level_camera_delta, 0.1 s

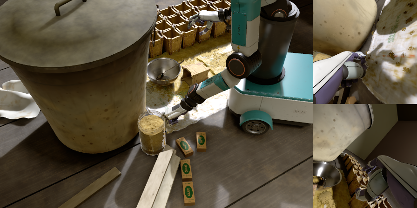R 157 952 1423, -57 82 7, -81 -57 11, 56, tips 15 12 122, 23 83 123, 7 83 123, -9 32 78, -18 32 70. L 20 1194 982, -6 96 -27, 100 5 -6, 0, tips 33 -78 95, 29 -110 116, 5 -29 75, -8 -26 69, -19 -28 64. Camera 1204, -3 72 69, 100 4 0

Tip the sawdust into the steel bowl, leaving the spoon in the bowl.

R500500500500500500501t500499500m500500500r500500499l500500500 L498497503503500501500t500500500i500499500m500500500r500500499l501499501
